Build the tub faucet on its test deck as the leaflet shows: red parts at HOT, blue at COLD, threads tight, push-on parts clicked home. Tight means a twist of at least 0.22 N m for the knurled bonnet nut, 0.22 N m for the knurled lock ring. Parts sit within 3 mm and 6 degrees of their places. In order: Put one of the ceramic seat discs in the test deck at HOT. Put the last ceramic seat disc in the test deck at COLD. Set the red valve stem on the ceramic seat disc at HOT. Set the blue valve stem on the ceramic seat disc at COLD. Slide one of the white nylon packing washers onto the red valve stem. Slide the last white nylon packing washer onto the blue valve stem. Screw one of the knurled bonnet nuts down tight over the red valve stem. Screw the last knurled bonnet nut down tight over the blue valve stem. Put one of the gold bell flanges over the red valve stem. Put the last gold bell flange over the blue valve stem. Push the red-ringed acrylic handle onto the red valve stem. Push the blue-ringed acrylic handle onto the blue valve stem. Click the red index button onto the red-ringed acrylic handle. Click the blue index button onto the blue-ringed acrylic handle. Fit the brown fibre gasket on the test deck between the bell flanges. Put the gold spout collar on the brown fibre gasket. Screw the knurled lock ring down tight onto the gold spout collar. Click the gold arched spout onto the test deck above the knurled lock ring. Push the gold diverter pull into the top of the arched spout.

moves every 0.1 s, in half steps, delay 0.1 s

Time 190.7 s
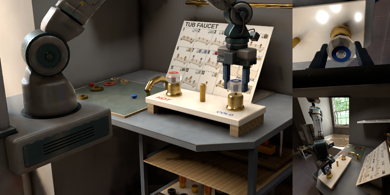C518 R566597558500600499572500430053e494489549

hold
R500506500
R500512500
R500514500
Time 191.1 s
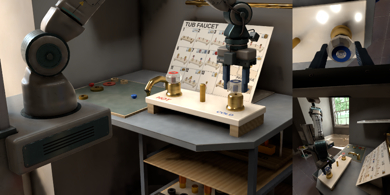C518 R566599558500600499572500430053e495489550

R500514500
R500520500
R500528500
R500530500
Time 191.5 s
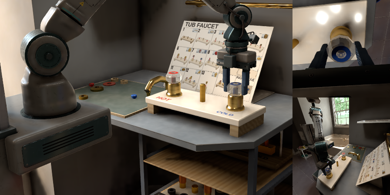C518 R566600558500600500572500430053e495490550

R500526500
R500516500
R500506500
R500500500
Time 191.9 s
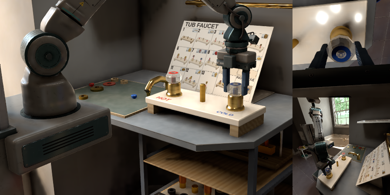C518 R566600558500600500572500430053e495490550

R500496500
R500494500
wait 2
R500496500
R500500500499500502513
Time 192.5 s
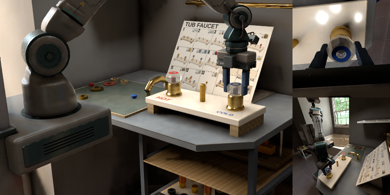C518 R566600558500600500572500430053e495490550

hold
hold
hold
hold
R500500500
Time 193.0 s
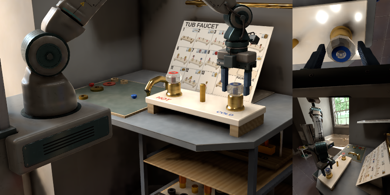C518 R566600558499600499572500430066e495490550

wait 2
R499472502
R495446506500498500500
R476432524501492498500
R452442546500484500472
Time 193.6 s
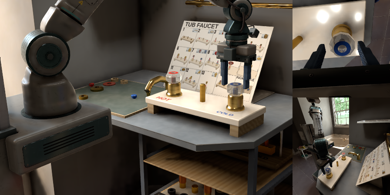C518 R564592560500600499573500432066e491486549

R431464566500478500500
R423486577500474500500
R420498580502474501500
R420500580502474501500
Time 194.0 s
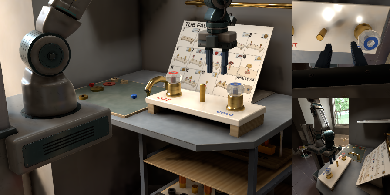C518 R550587575500600500584500445038e480479552

R417502580499472502500
R417502580500472500500
R417502580500474500500
R420500577500474500500
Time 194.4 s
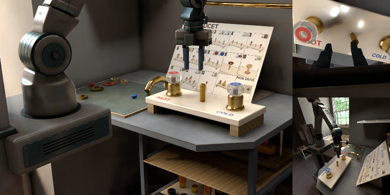C518 R533587591500600500593500462038e472476556

R420500580500472500500
R420502580502472501500
R420502580502474501500
R419504579500474500500
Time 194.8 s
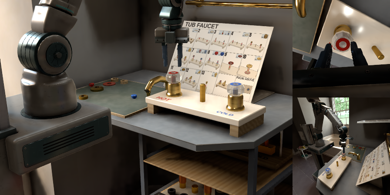C518 R517587607500600500598500481038e466475560

R417508580500474500500e472504536
R419512579500472500500
R421516578500474500500
R421518578500474500500
